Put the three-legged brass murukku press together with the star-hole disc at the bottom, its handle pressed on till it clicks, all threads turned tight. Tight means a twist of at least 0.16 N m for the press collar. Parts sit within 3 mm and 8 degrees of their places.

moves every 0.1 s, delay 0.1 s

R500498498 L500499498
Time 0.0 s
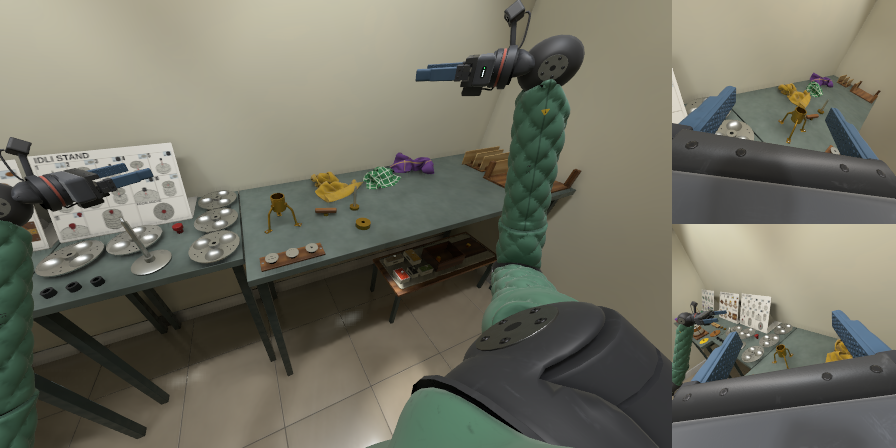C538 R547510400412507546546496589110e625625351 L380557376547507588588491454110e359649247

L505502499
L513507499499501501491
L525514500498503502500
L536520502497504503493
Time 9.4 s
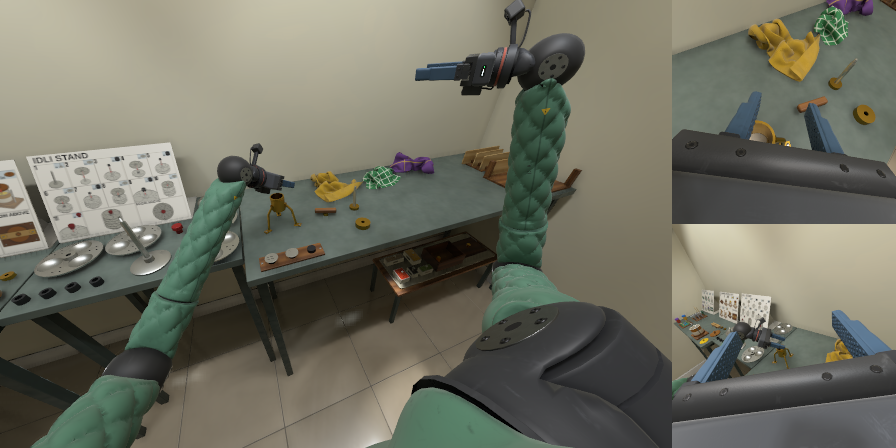C538 R546510399412507546546497589110e625624351 L460593433544552574586500449053e397636296

L554494514501505500497e533488523
L552498514501505499497e533489521
L553502514501505499500e531488520
L554505514500505500500e519480519
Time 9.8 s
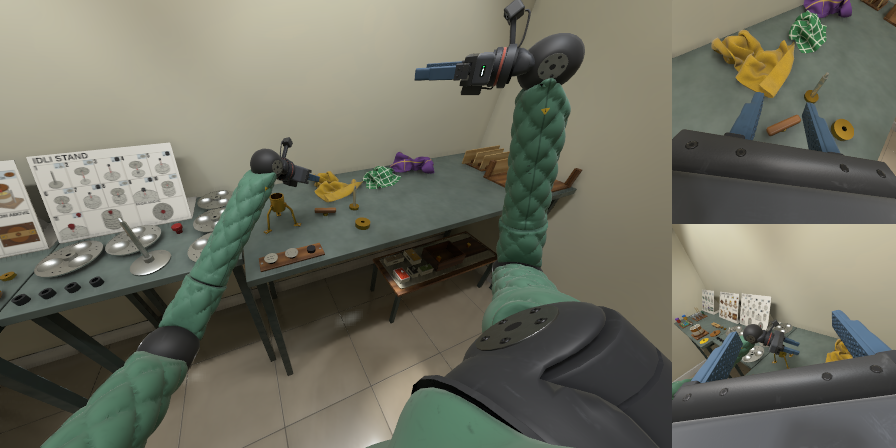C538 R546510399412507546546497589110e625624350 L483593440550551570582500442048e410631304

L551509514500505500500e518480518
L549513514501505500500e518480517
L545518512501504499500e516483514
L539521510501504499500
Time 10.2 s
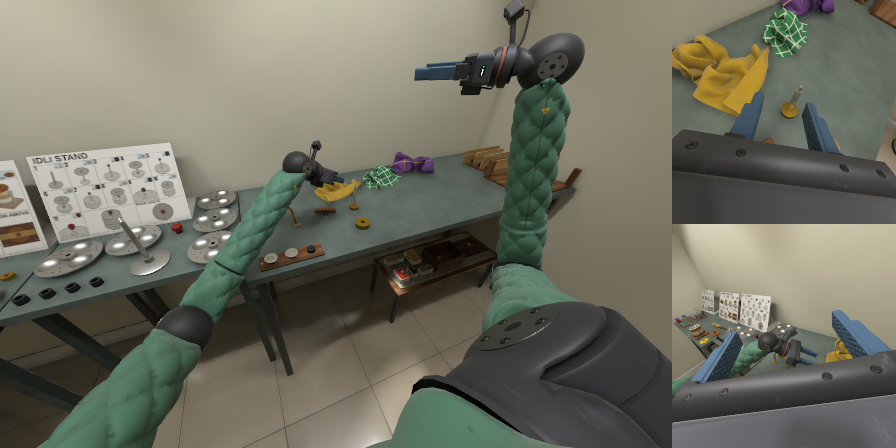C538 R546510399412507546546497589110e624624350 L504599447554551567578500437048e415623311

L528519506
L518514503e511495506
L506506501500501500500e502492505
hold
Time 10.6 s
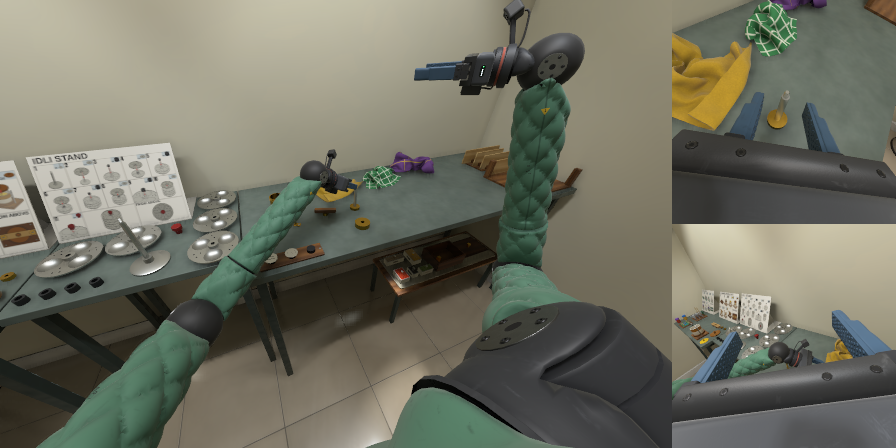C538 R546510399412507546546497589110e624624350 L513606449556550566576500435048e418622312

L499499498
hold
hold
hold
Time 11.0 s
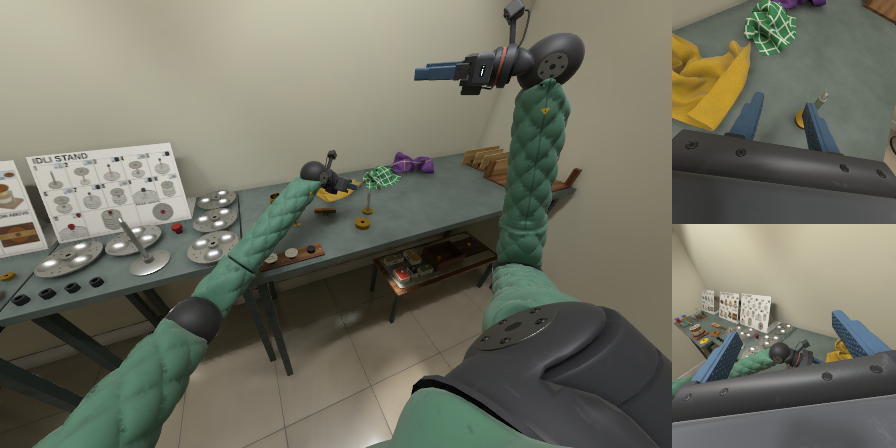C538 R546510399412507546546497589110e624624350 L513606449557550565576500435048e418622312

L508499495
L517501492
L525504491e507493506
L530506491e506489507
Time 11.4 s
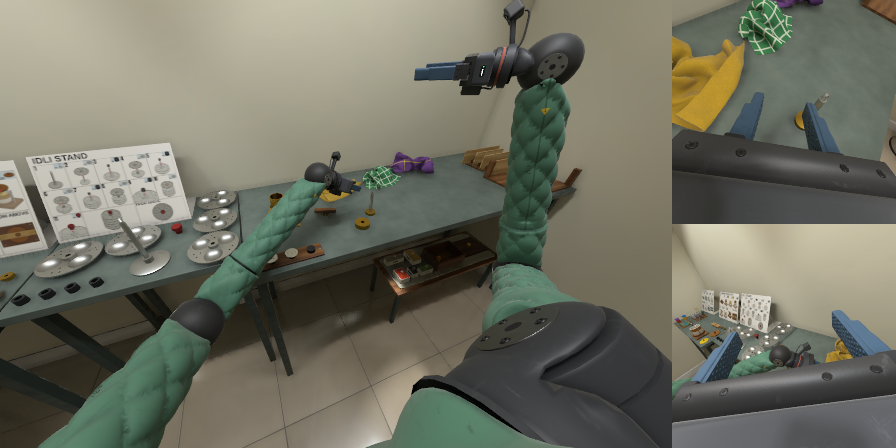C538 R546510399412507546546497589110e624624350 L519607447557550565576500435048e420621313

L530509494e515494506
L529511497e517492507
L525515502e513487509
L518516506e515490507
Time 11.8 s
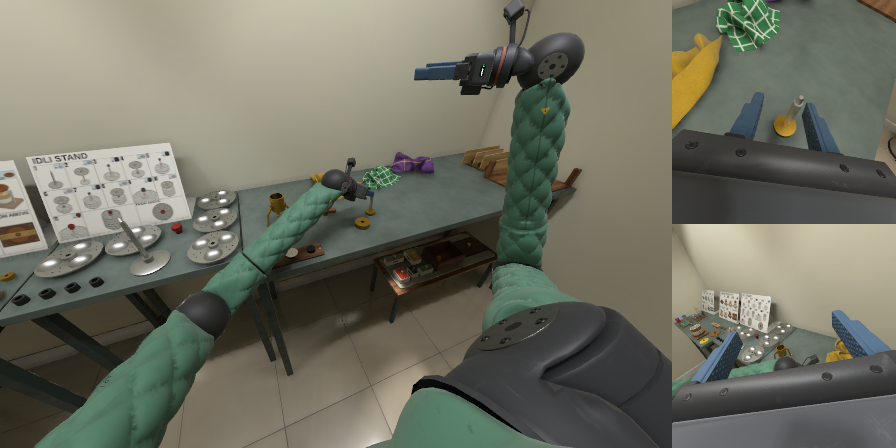C538 R546510399412507546546497589110e624624350 L531613447556550565576500435048e423618315

L512515505e516498503
L507509502
L501504500
hold
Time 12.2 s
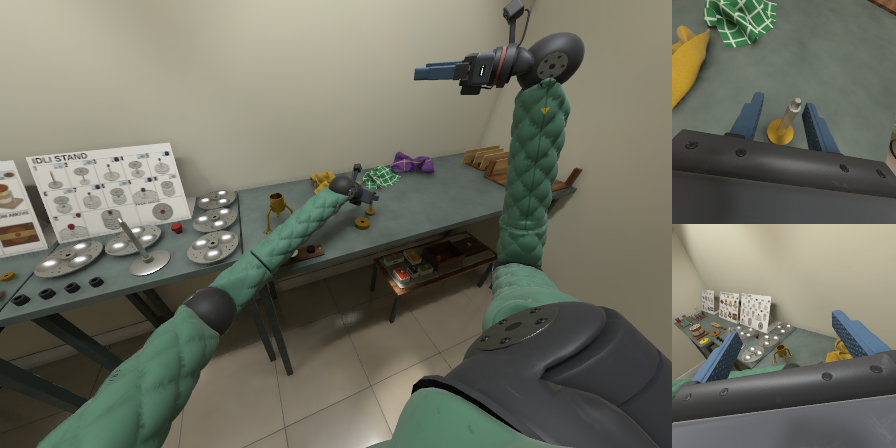C538 R546510399412507546546497589110e624624350 L535618448557550565576500435048e426618316

hold
L500498498500499500460
L500498498500499500460
L500498498500500500460
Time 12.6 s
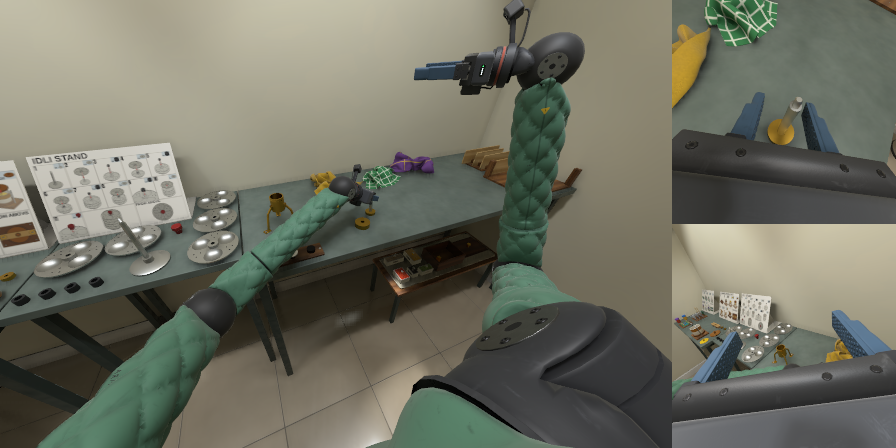C538 R546510399412507546546497589110e624624350 L535618448556550566576500435025e426618316

L500499499500500500475
L500498499
hold
hold
hold
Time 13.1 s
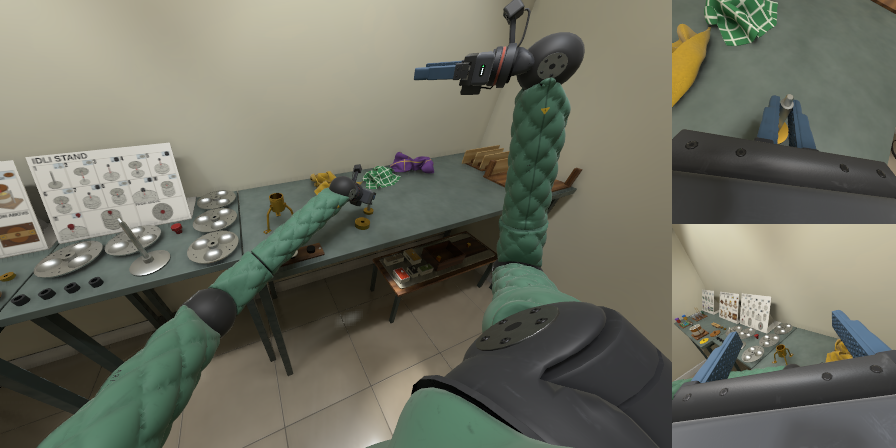C538 R546510399412507546546497589110e624624350 L535618449556550566576500435012e426618316

hold
L498488498
L496477497
L488464496
L479457494500501501500
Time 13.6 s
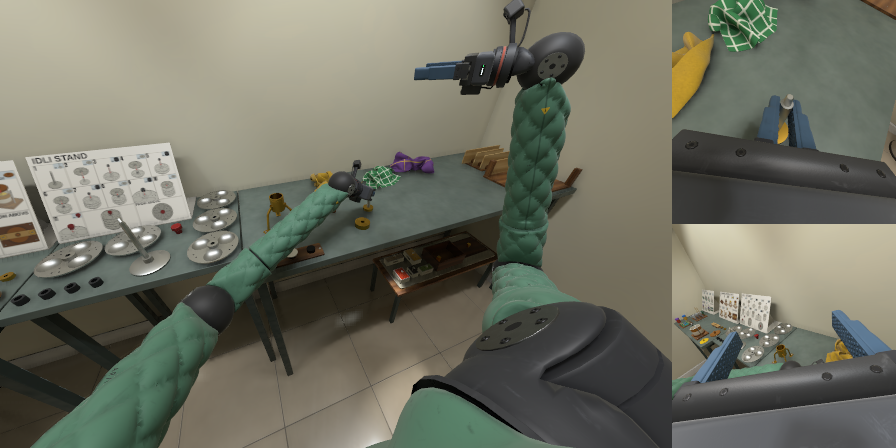C538 R546510399412507546546497589110e624624350 L533611448556551566576500435012e424615317

L468455492
L463459490
L457464490499500500500
L454467490498500501500
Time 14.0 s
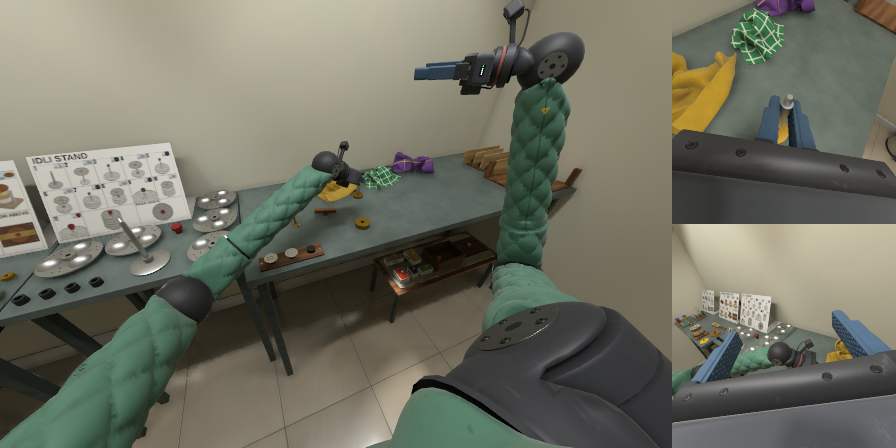C538 R546510399412507546546497589110e624624350 L517594445556552565576500435012e411608317

L453473489
L450475489499501501500
L450479489499501501500
L449481489499501501500e472496490
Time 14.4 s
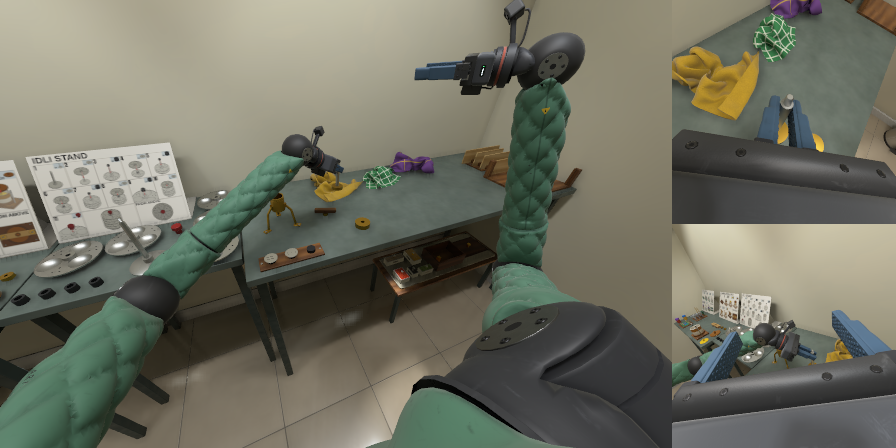C538 R546510399412507546546497589110e625624350 L494583440555554563575500434012e396604313

L447484488499500501500e472498488
L447486488499500501500
L445488488499500501500
L447492488499501501500
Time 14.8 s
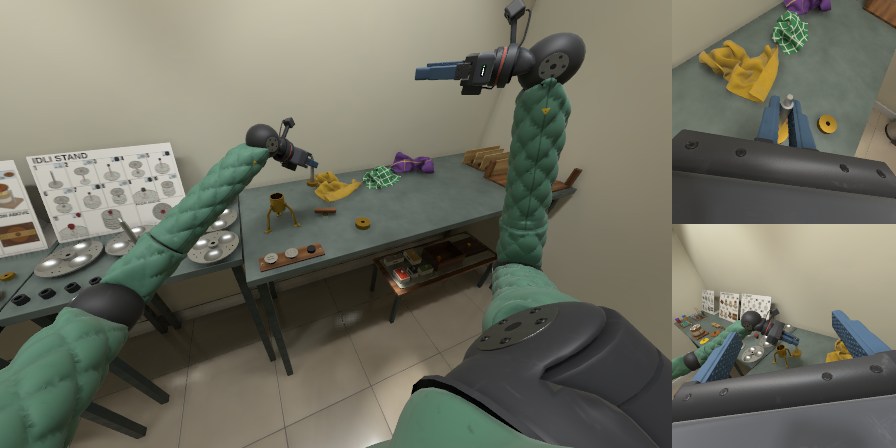C538 R546510399412507546546497589110e625624350 L475578436555556562575500434012e381602307

L445496488
L448500488499501501500
L456505490
L468509493
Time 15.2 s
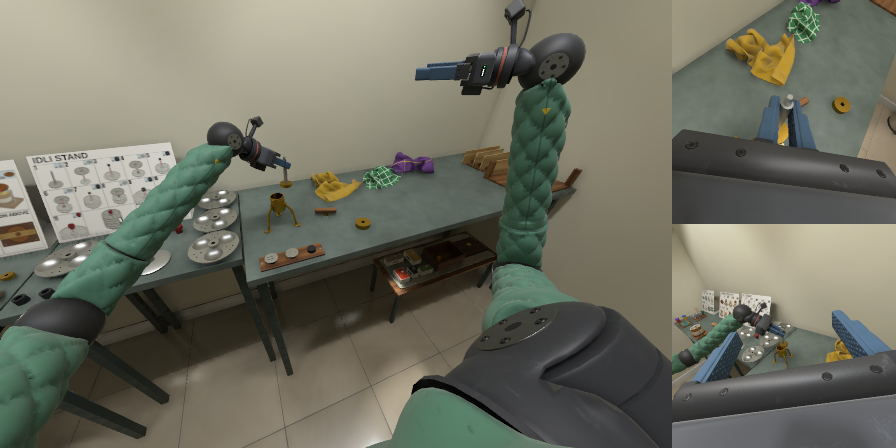C538 R546510399412507546546497589110e625624350 L453579432555557561575500433012e369603298

L482511495e498510494
L492509497
L498505498
hold
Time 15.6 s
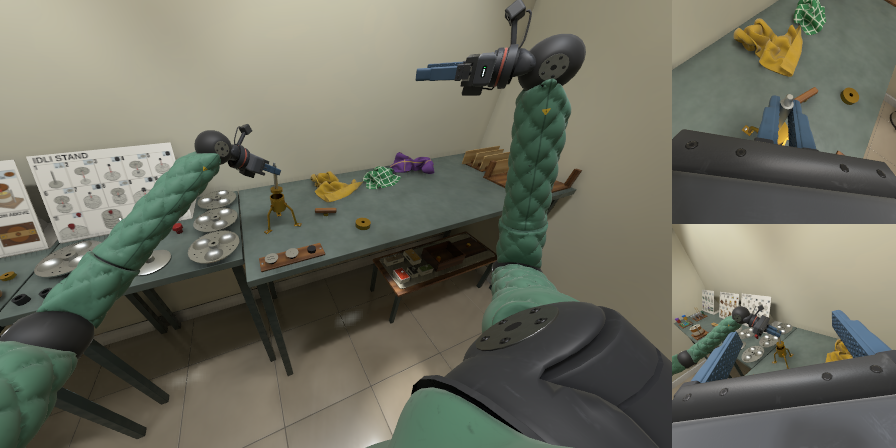C538 R547510399412507546546497589110e625624350 L448584431555557561574500433012e367606295

hold
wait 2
L499499498
L499501497
L499503497
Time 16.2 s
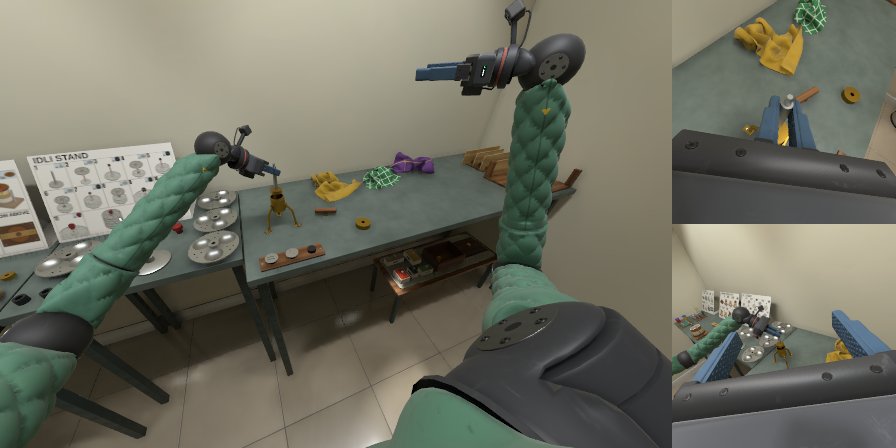C538 R546510399412507546546497589110e625624350 L448584430555557561574500433012e367607295

L499503497
L499503498
L500503498
L500504498
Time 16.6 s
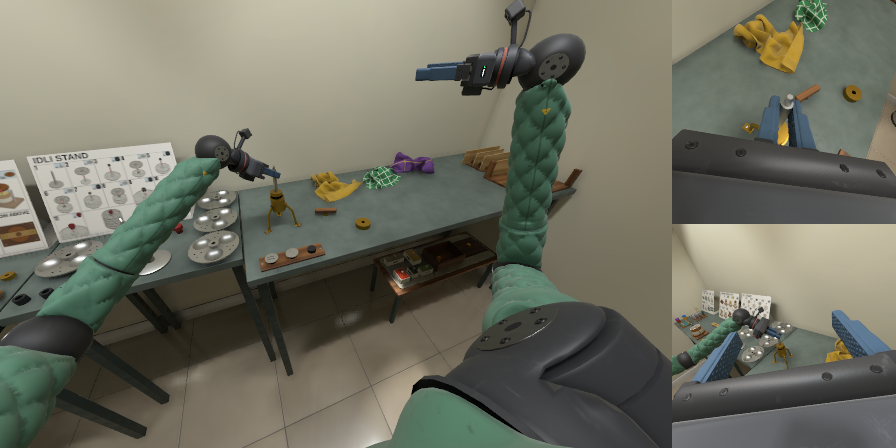C538 R546510399412507546546497589110e625624350 L448587430555557561574500433012e367608294

L500503499
L500503499
L499502498502500498500
L498502496503500497500
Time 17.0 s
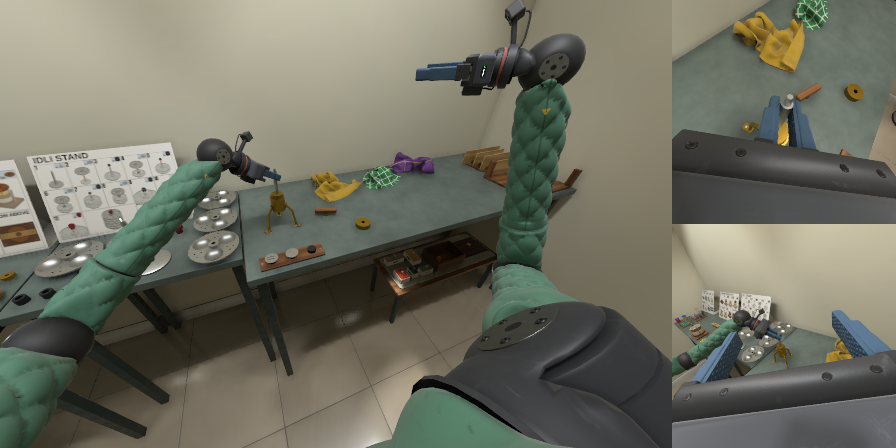C538 R546510399412507546546497589110e625624350 L448589430555556562574500433012e367610293

L497501496504500497500
L497500496504500497500
L498501496503500497500
L499500497
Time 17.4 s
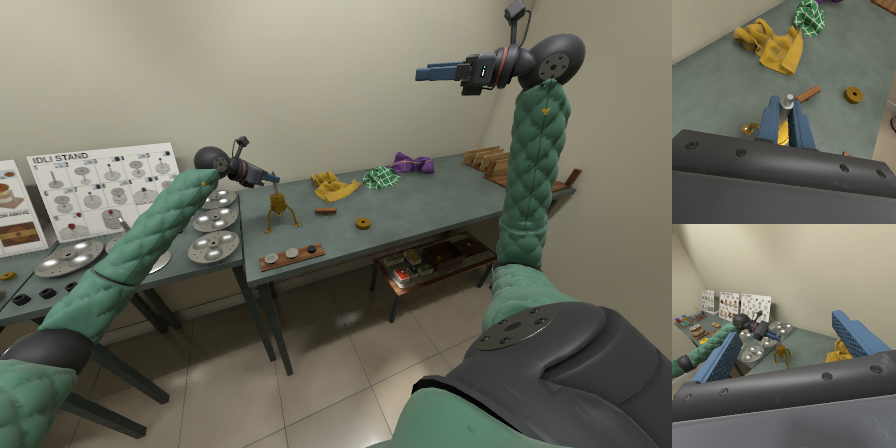C538 R546510399412507546546497589110e625624350 L447590429557551564575500433012e366615290

hold
hold
L500506499
L500513499
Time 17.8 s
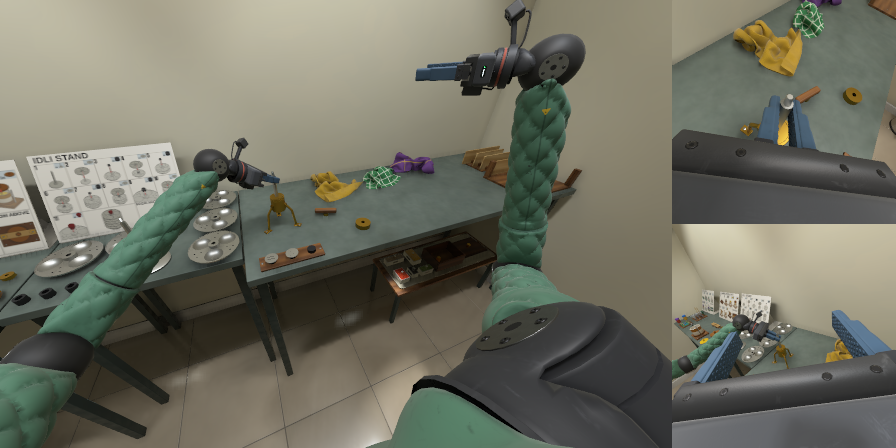C538 R546510399412507546546497589110e625624350 L447591429558550564574500433012e366616290

L500516499
L500515498
L499512498
L499507498
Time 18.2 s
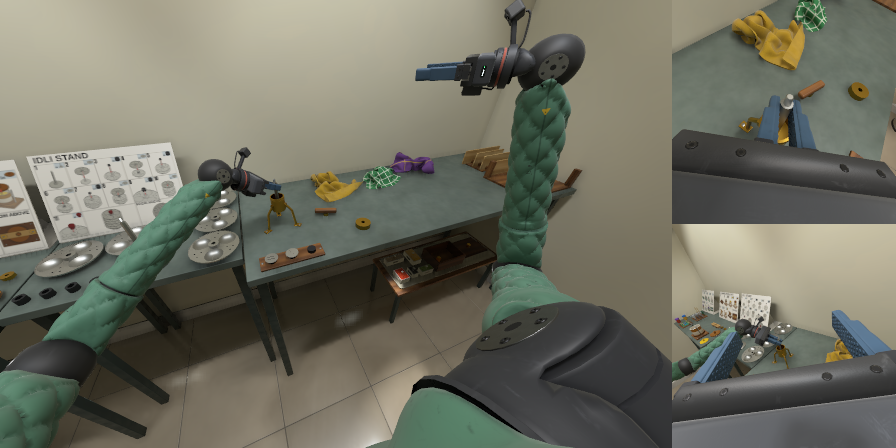C538 R546510399412507546546497589110e625624350 L447599429558550564574500433012e367619288

hold
hold
L500498499
hold
L500499498500500500531
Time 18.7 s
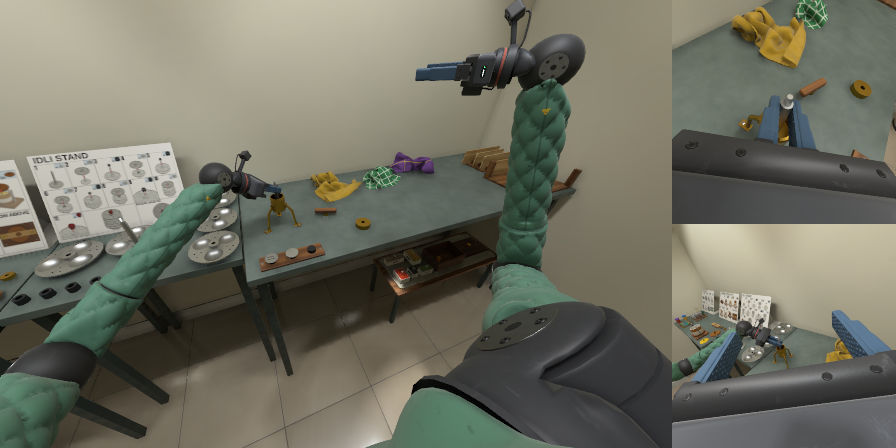C538 R546510399412507546546497589110e625624350 L447600429558550564574500433012e367620287

L500498498
hold
hold
hold
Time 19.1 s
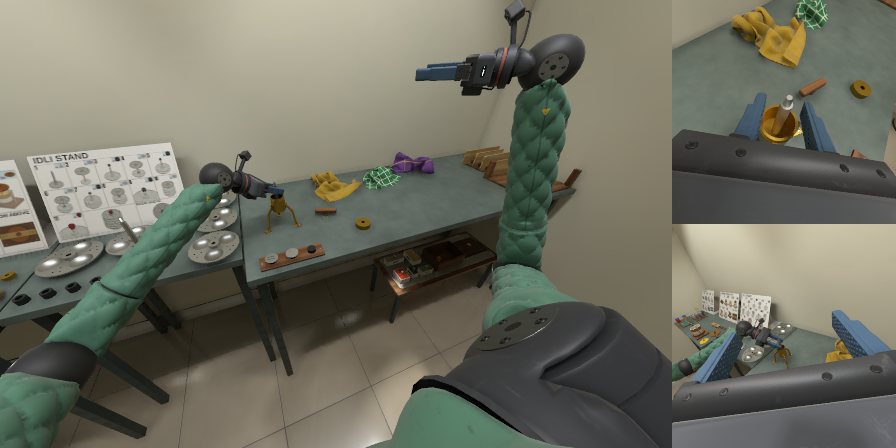C538 R546510399412507546546497589110e625624350 L447600429558551564574500433043e367620287

hold
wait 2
R497509500499499497500 L495491493
R494521503497497494495 L489483487
R491536506495494490500 L482473480500499500500
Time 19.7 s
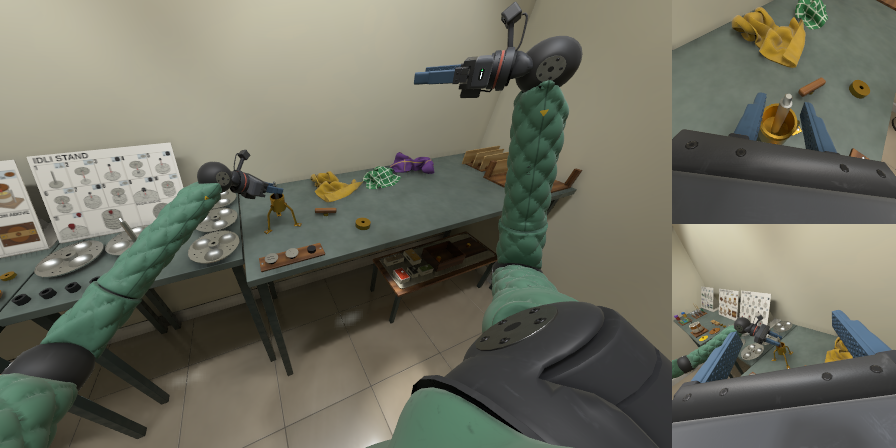C538 R545515400411512544544497590105e625625349 L445597427558551564575500433043e365619286

R488548507494491486495 L478468474500498500500
R487558508492490481500 L473467469500497500500e479493485
R487564509492488478495 L469469464500496500500e477494480
R488564509492487476500 L468474462499495500500e476495477
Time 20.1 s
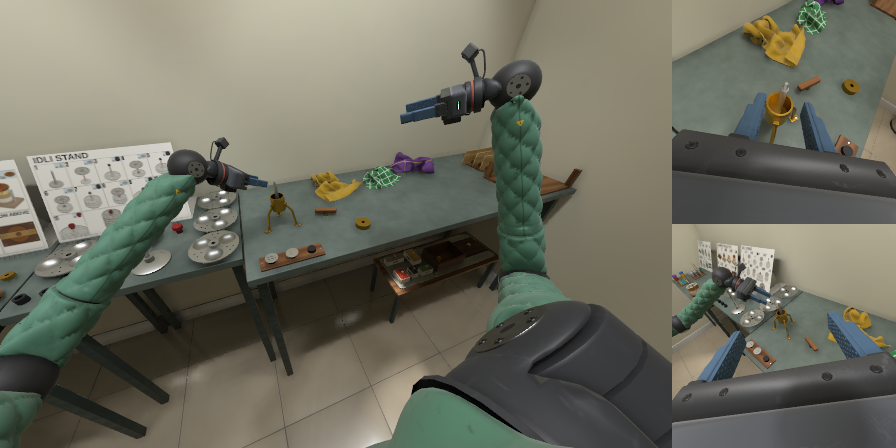C538 R540539404412538529530497595095e630626344 L434584415554551567578500437043e354615278

R489565509493487474495 L466478461499494501500
R490564509494487473500e521472500 L466484460499494501500
R491564510496486472495e519466504 L465487459499494501500
R492563510497486472500e517461508 L464490458499495500500
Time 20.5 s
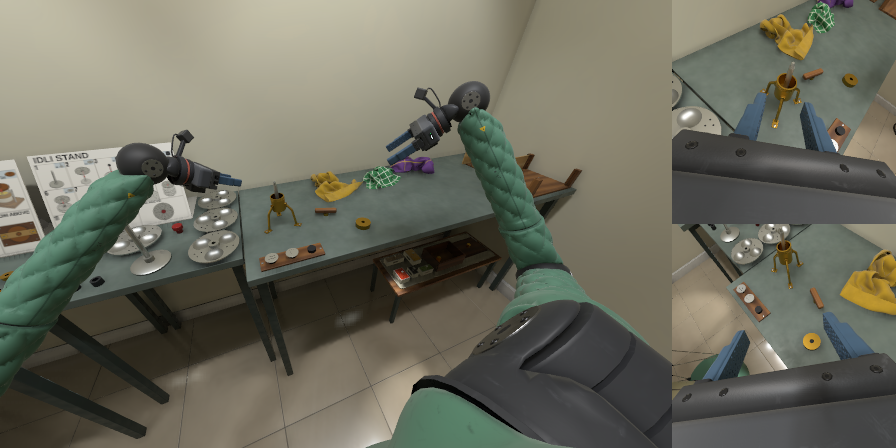C538 R535567409430571508509498600085e639616343 L420577398547552571583500444043e343613264

R492563511498486472497e513457513 L463493457499495500500
R492560511500487473500e505461518 L464497458499495500500
R492559513502487474500e493474522 L465500459499495501500
R491561516504487474500e479492526 L466503460499495501500
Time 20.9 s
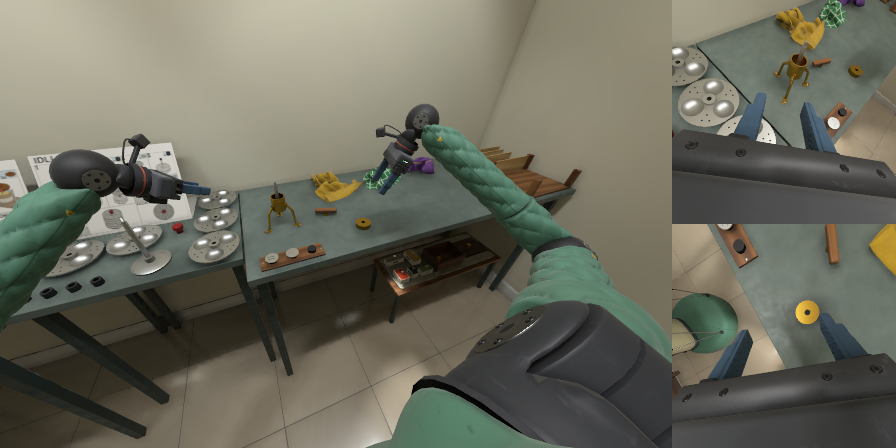C538 R532595415463593496487499599082e642601350 L404575381541553574587500451043e333613246

R489557517504488476500e471506526 L470505464499496500500
R488550516504490480500e474500524 L478505473499497500500
R487544516505492484500e480490522 L485504481
R491530513504495489500e485488518 L493501490
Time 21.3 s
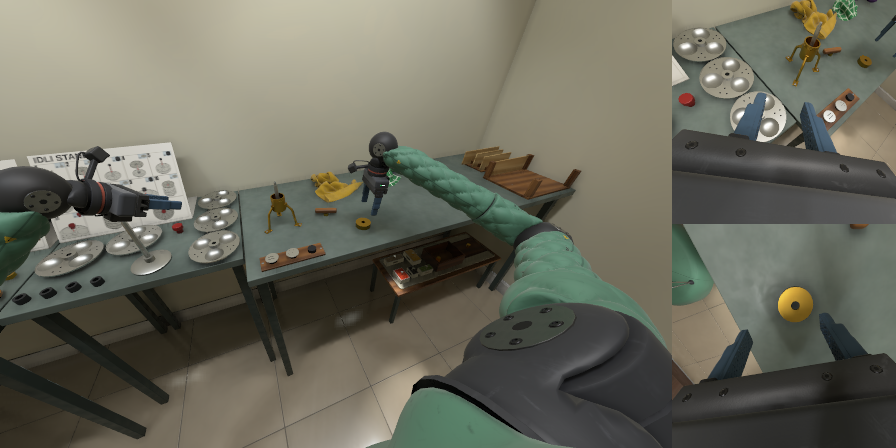C538 R528618422494600498472500596082e634598359 L395578369537554575589500455043e328613231

R493518508503496493500e488494513
R496507504e491498508
hold
hold
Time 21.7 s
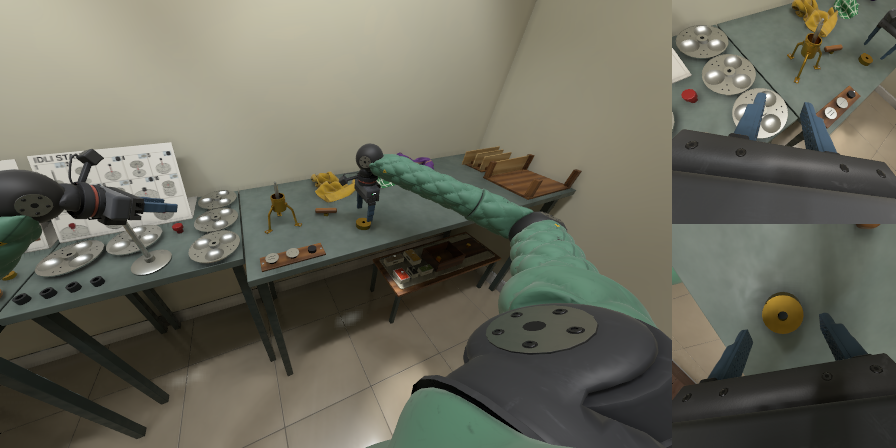C538 R526623425500600500468500595082e632595361 L394578368538554575589500455043e328613230

R499498498
hold
hold
R499497498 L500499499
L500499499
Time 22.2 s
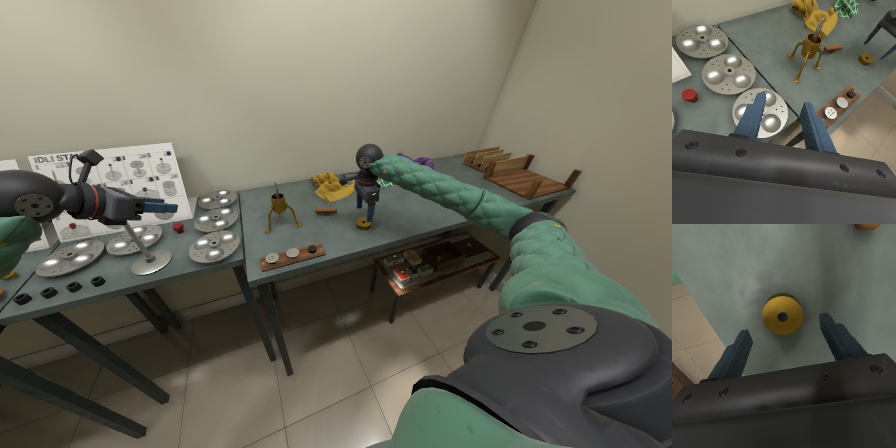C538 R526623425500600500468500595082e632595362 L394578369538555575589500455043e328613230

R500497498
hold
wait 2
R500506498
R500515498
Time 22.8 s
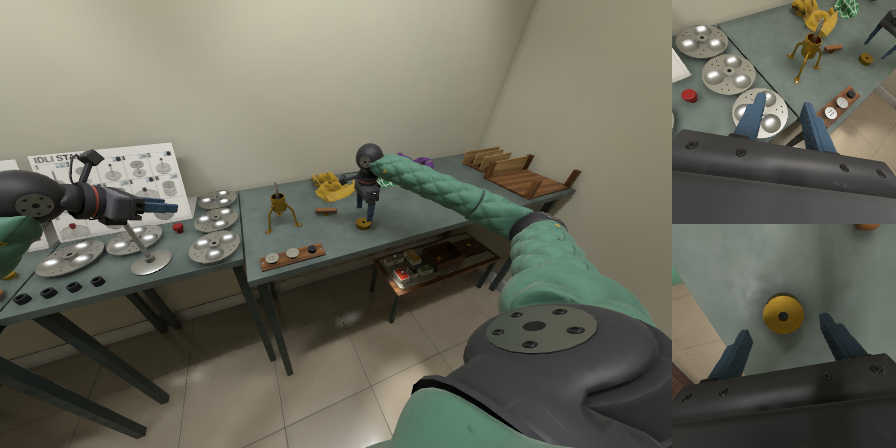C538 R526623425500600500468500595082e632595361 L394578369538555575589500455043e328614230

R500523498
R500524498
R499520498
R499512499
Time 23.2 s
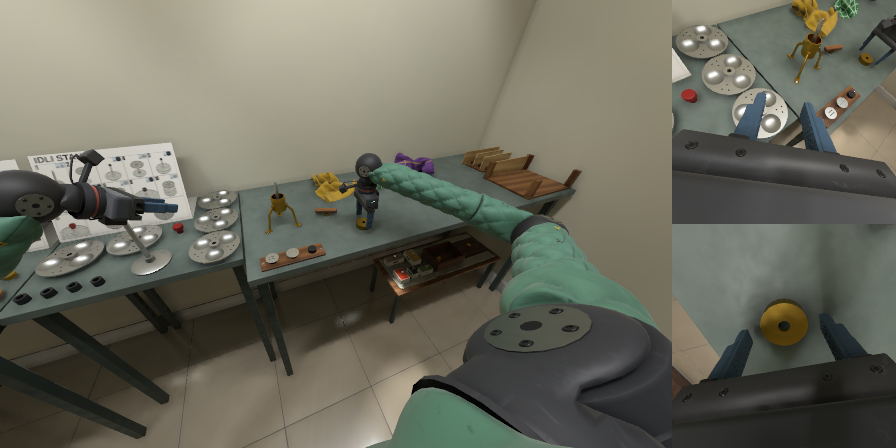C538 R526633424500600500469500595082e633597360 L394578369538555575589500455043e328614230

R500505499 L499499498
hold
hold
R500497498500500500467
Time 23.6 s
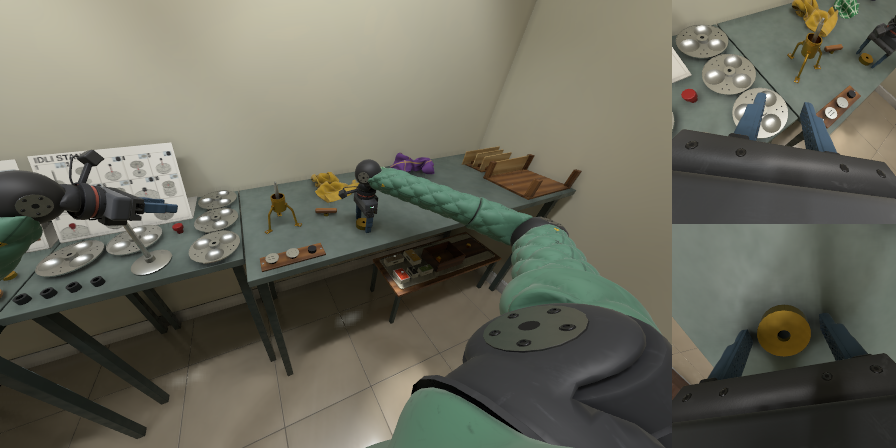C538 R526636425500600500469500595082e633598360 L394578369538554575589500455043e328614230

hold
R500498499
hold
hold
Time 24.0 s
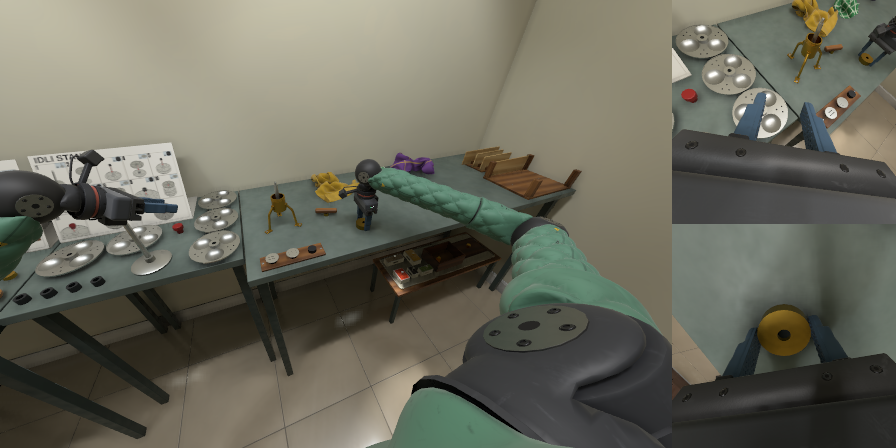C538 R526636424500600500469500595058e633598360 L394579369538554575589500455043e328614230

hold
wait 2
R499489499500499500500
R497477499500496500500
R492463500501487500500
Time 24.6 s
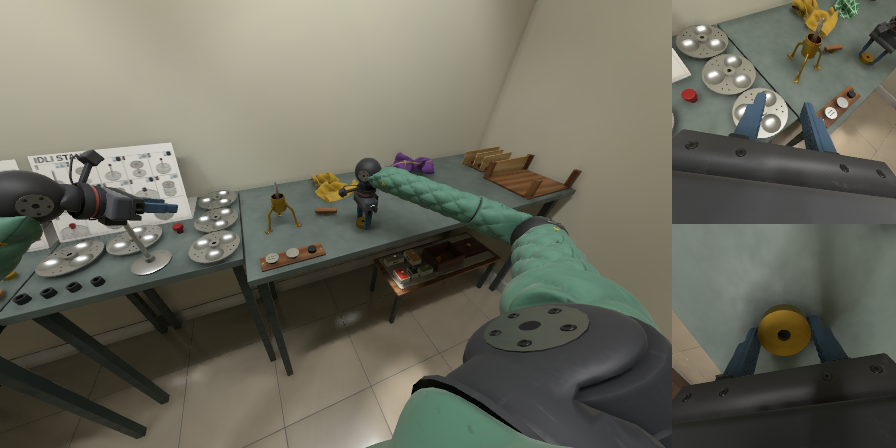C538 R525632425500600500466500594058e632597360 L394579369538555575589500455043e327614230

R486454501500479500500
R480451502500473500500
R476453503500471499500
R471456503500469499500
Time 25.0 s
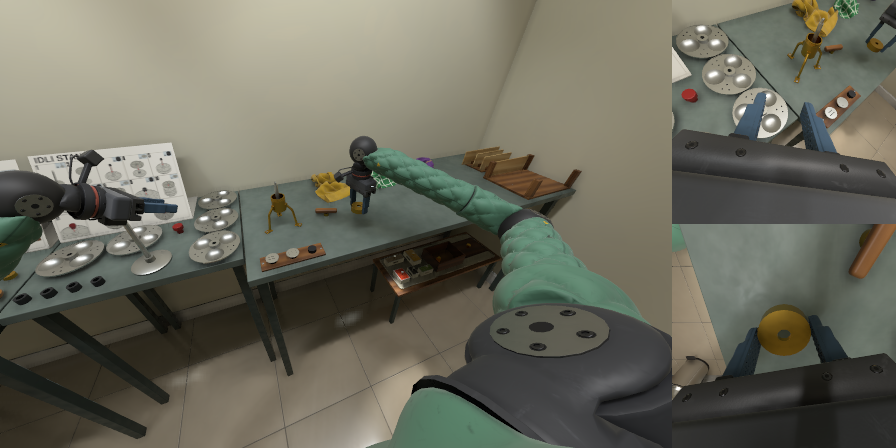C538 R518613426500600500434500575058e623595368 L394579369538555575589500455043e328614230

R469461504500470500500
R467466504500470500500
R466470504500469500500e460494524
R463472505500469500500e461486524
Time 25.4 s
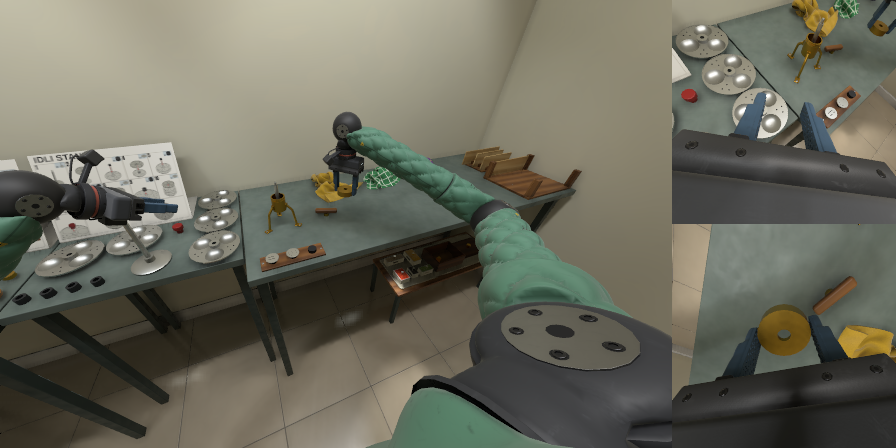C538 R502597428501600500405501532058e608593378 L394578368538555575589500455043e328613230

R461474505501469500500e464476523
R460478505501470501500e468468521
R459481505500470501500e471463519
R456483506500469501500e467459519
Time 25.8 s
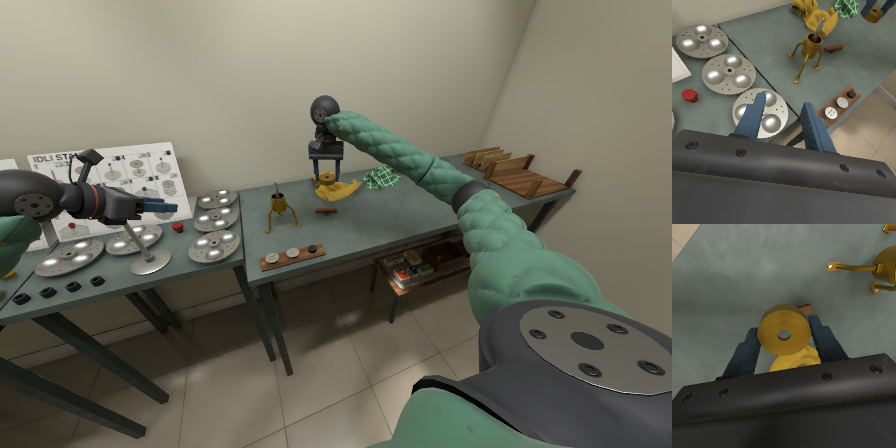C538 R487589431500600500400500493058e596579386 L395578368538555575589500455043e328613230

R455486507500469500500e465459517
R451489507501469500500e460458516
R450493507501471501500e457461514
R452496507500473501500e457470512
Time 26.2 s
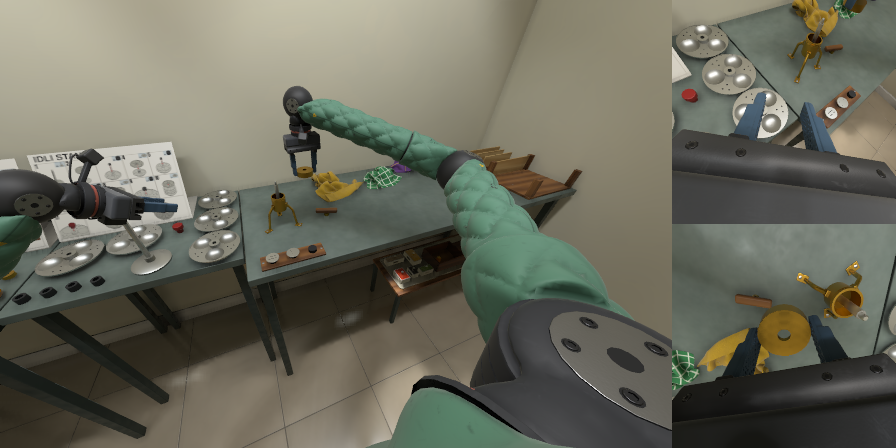C538 R467585434501600500413501450058e582561392 L395578368538554575589500455043e328613230

R456499507500476501500
R467501504501484500500
R478503502501490500500
R490501500500495501500
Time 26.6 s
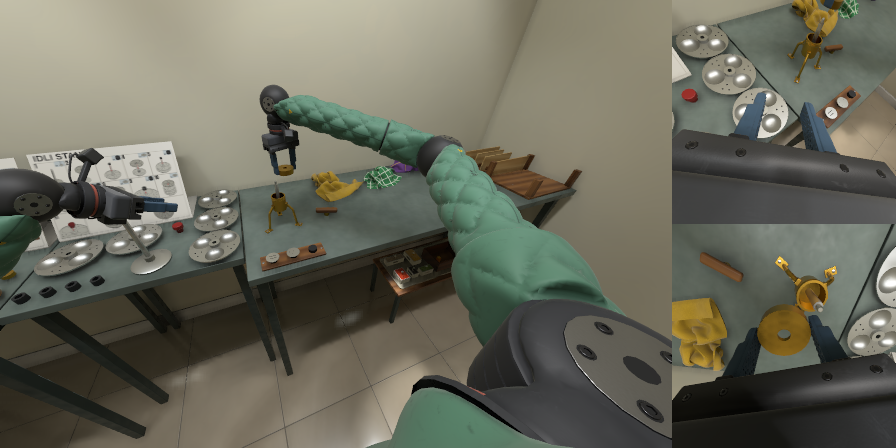C538 R452586437501600500429501429058e569556395 L395578368538554575589500455043e328613230

R498499499
hold
hold
R496499491
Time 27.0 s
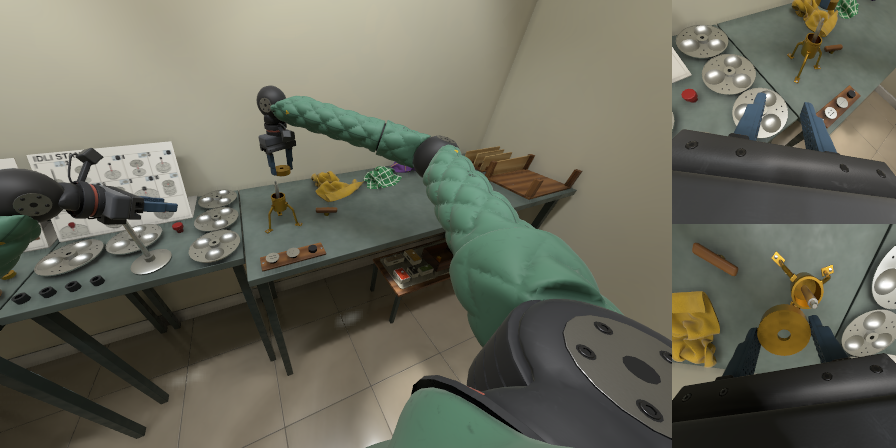C538 R451586437500600500430500428058e569557395 L395578368538554575589500455043e328613230

R492499482
R489502476
R489505476
R492513483
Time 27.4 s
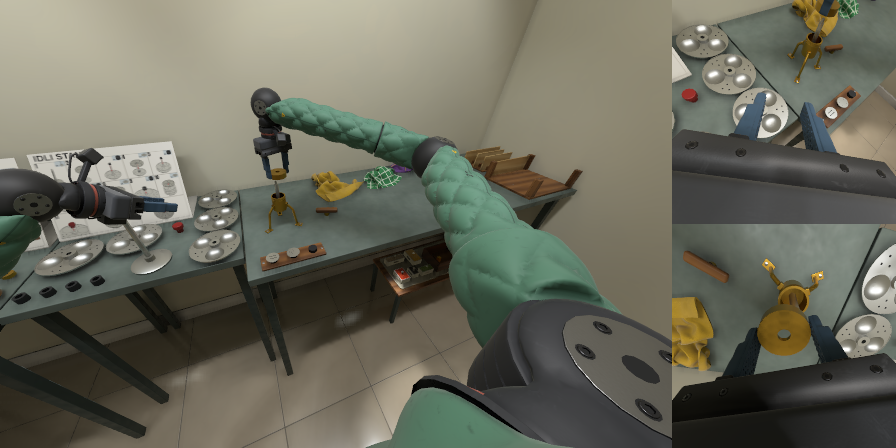C538 R447588429500600500430500428058e567558395 L395578368538554575589500455043e328613230

R497518493
R500515498
R500508499
R500502499
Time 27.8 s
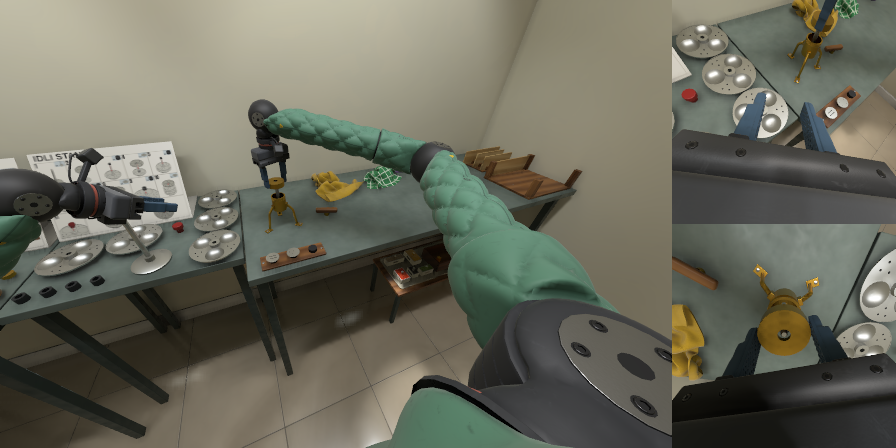C538 R446594427500600500430500428058e567561395 L395578368538554575589500455043e328613230

hold
hold
hold
R501499498
R501500498
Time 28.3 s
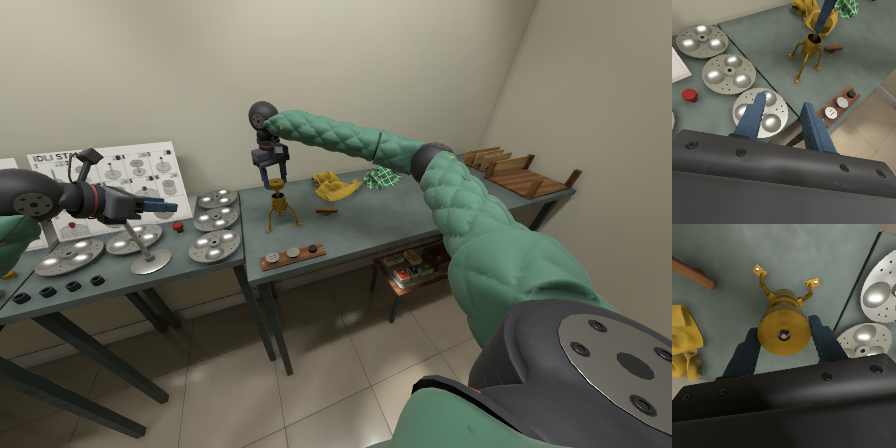C538 R447595427500600500430500428058e568561395 L395578368538554575589500455043e328613230

R501500499
R500500499
hold
R500500499
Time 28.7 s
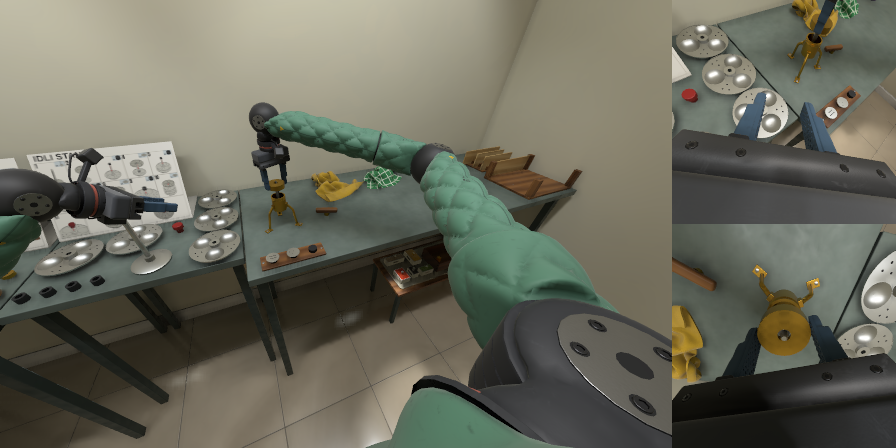C538 R446596427500600500430500428058e568562395 L395578368538554575589500455043e328613230

hold
R501501499
R501502499
R500504499
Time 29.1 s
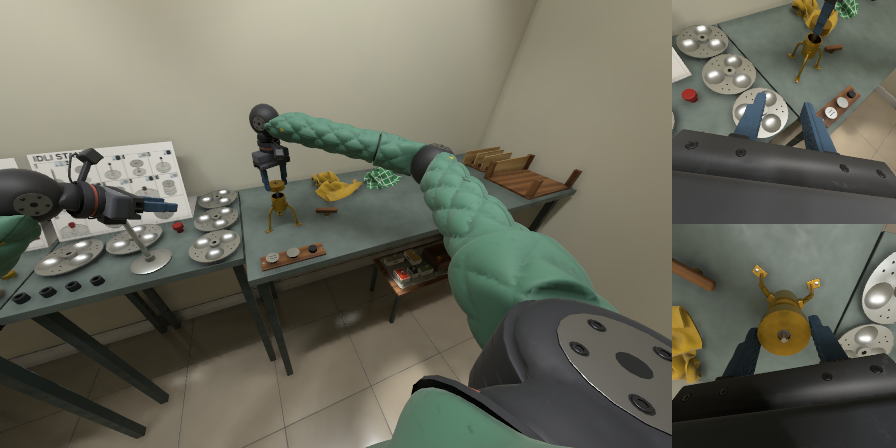C538 R447597427500600500430500428058e568562395 L395578368538554575589500455043e328613230

R500504499
R500504498
R500503498
R500503499
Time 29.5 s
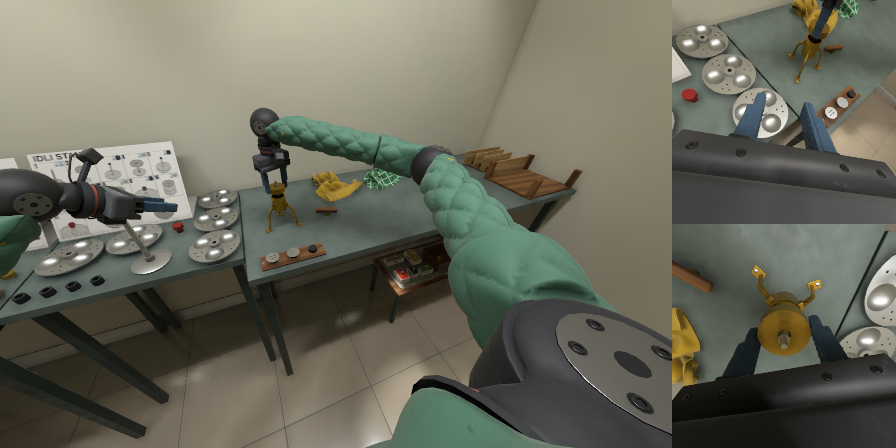C538 R447599427500600500430500428058e568563395 L395578368538554575589500455043e328613230

R501504499
R501504499
R500504499
R500504499
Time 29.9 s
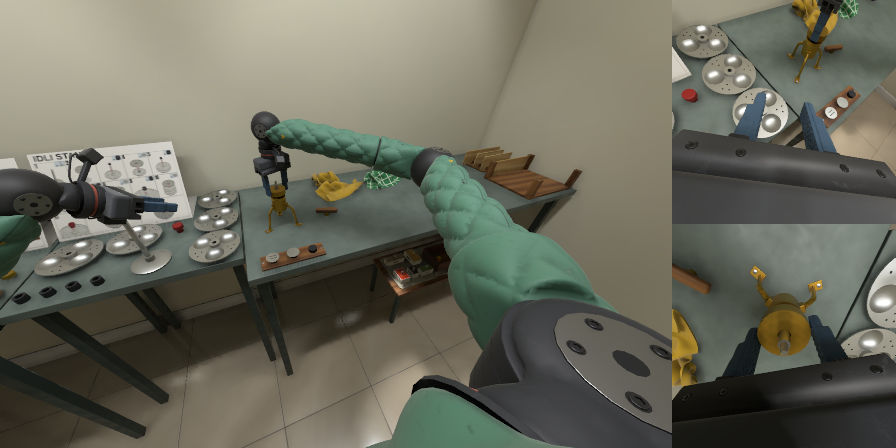C538 R447602427500600500430500428058e568564395 L395578368538554575589500455043e328613230

R501504499
R501503499
R500503499
R500503498
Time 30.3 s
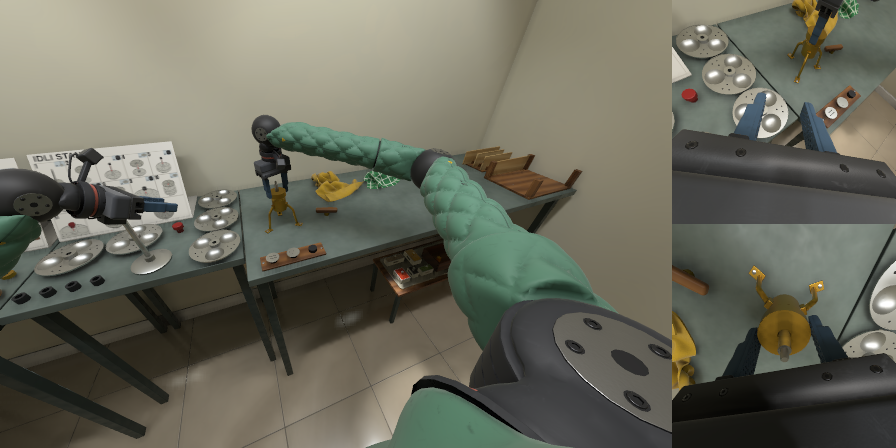C538 R447604427500600500430500428058e568565395 L395578368538554575589500455043e328613230

R500503499
R501501499
hold
hold
R500501499500523500500
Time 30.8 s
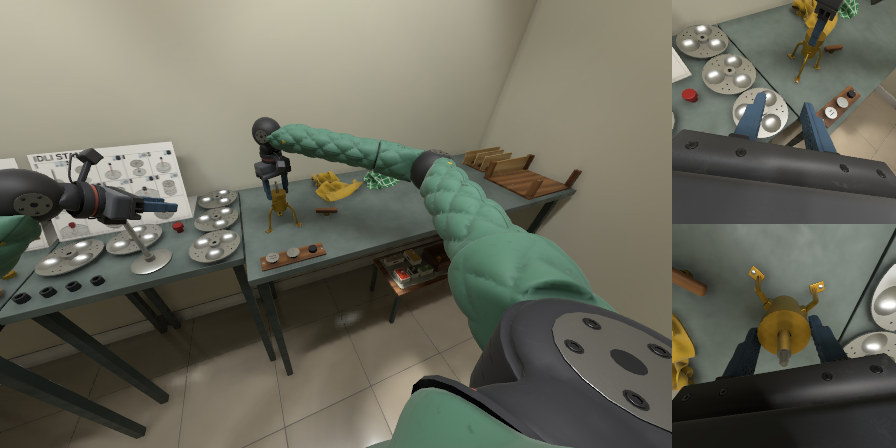C538 R447605427500600500430500428058e568566395 L395578368538554575589500455043e328613230

R500501499500546500500
R500501499500556500500
R501501499500555500500e492502501
R501501499500556500500
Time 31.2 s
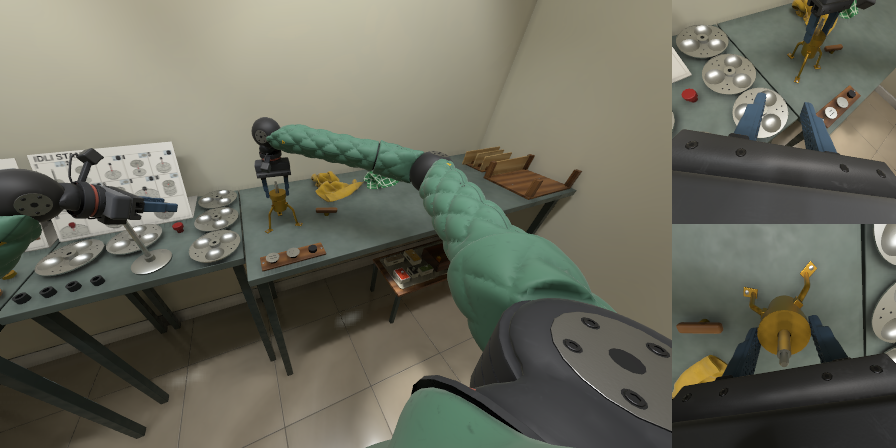C538 R446605427500600500400500494058e568567395 L395578368538554575589500455043e328613230

R501501499500556500500
R501501499500556500500
R501501499500556500500
R501501499500556500500
